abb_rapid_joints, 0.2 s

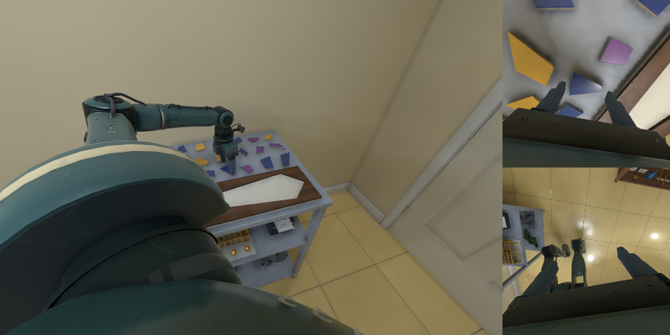R joints -12 125 34 125 -52 85 -133, 320 -266 296, 0 0 -100, 0 -100 0, 110. L joints 56 90 -73 87 91 -73 -7, 359 570 39, 1 0 -100, -8 -100 0, 74. Torso joints 324. Base. Head 52 40. Camera 82 67 502, 48 60 -64, 78 -62 0
T_ROB_R: MoveAbsJ [-12.1,124.9,34.4,124.8,-51.6,84.8,-132.5], vmax, fine, tool0;
T_ROB_R: g_MoveTo 110.0;
T_ROB_L: MoveAbsJ [55.8,89.7,-72.5,87.5,90.6,-72.9,-6.7], vmax, fine, tool0;
T_ROB_L: g_MoveTo 74.0;
Set_torso [324.5];
Set_base [0.0,0.0,0.0];
Set_head [51.6,40.0];

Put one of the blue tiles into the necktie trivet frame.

T_ROB_L: MoveAbsJ [55.7,89.6,-72.6,87.3,90.6,-72.6,-6.8], vmax, fine, tool0;
